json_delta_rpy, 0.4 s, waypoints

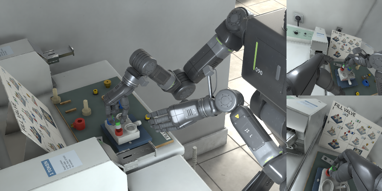R 538 -187 114, 6 20 -98, 96 -27 0, 5, tips 15 34 124, 16 62 126, 7 45 63, -10 43 55, -22 42 51. L 429 -43 215, 7 -82 -57, -100 -8 0, 96, tips 15 12 123, 21 -106 124, 4 -106 125, -13 -107 122, -28 -104 102. Base. Camera 1008 991 1141, -35 -73 -59, -89 46 -3

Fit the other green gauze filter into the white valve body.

{"right": {"position": {"x": -1.2, "y": 0.1, "z": -8.8}, "rotation": {"roll": 0.5, "pitch": -0.1, "yaw": 0.0}, "grip": 0.00, "thumb": {"thumb_x": 0.7, "thumb_y": 11.2, "thumb_z": -3.2}, "index": {"index_x": 1.4, "index_y": -10.6, "index_z": -3.3}, "middle": {"middle_x": 0.0, "middle_y": -0.5, "middle_z": 0.2}, "ring": {"ring_x": -0.3, "ring_y": -0.4, "ring_z": 0.2}, "little": {"little_x": 0.4, "little_y": 0.0, "little_z": 0.0}}}
